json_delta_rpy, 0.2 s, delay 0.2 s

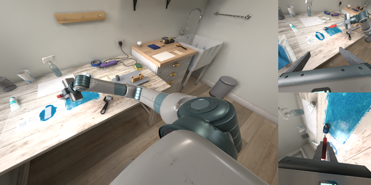R 745 24 95, 68 46 -57, -69 12 -72, 17. L 563 359 184, 45 -63 -63, -62 -73 30, 128. Base. Camera 113 -53 549, 50 -48 -72, -69 -72 0

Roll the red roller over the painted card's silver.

{"right": {"position": {"x": -38.3, "y": 7.6, "z": 0.1}, "grip": 0.00}}
